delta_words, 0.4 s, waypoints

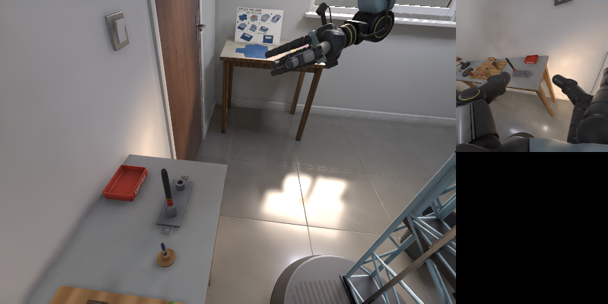R 167 206 641, -89 32 -32, -19 37 91, 80, tips 0 -53 176, 30 125 157, 0 50 178, -30 125 157. Camera 1353, 3 64 77, 100 -4 0

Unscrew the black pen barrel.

R left 118 down 28 near 105 tipaway 12 ccw 20 tipright 11 open 1t500500500i500501500m500500500r500501500
